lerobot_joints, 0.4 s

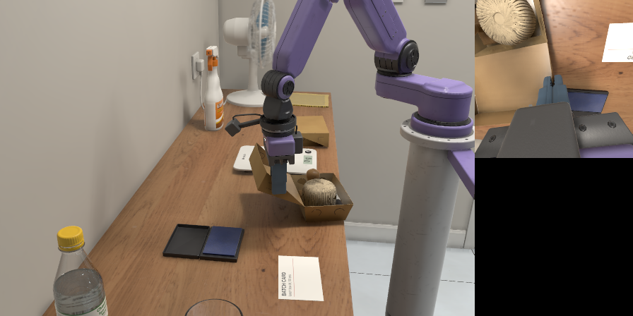R joints 44 -92 40 107 -3 37 -142, 340 168 100, -3 -8 -100, -22 97 -7, 5. Camera 289 1056 538, 14 -91 -39, -99 -15 0
{"j1.pos": 44.2, "j2.pos": -92.2, "j3.pos": 39.8, "j4.pos": 107.5, "j5.pos": -2.8, "j6.pos": 37.2, "j7.pos": -142.1, "grip.pos": 5}

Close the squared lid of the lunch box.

{"j1.pos": 52.0, "j2.pos": -106.5, "j3.pos": 33.7, "j4.pos": 117.8, "j5.pos": -28.2, "j6.pos": 24.2, "j7.pos": -112.1, "grip.pos": 7}
